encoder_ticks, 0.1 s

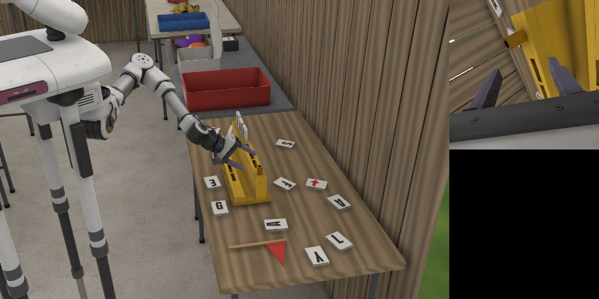R joints -38 102 115 131 161 51 -2, 719 -218 162, 69 -42 -59, -44 40 -80, 70. Torso joints 678. Base. Camera -318 -1374 1120, 54 67 -51, 77 -64 -2
1613,3212,3359,3537,3883,2632,2029,70,678,0,0,2048

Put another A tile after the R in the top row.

1728,3244,3391,3535,3866,2684,2181,70,676,0,0,2048
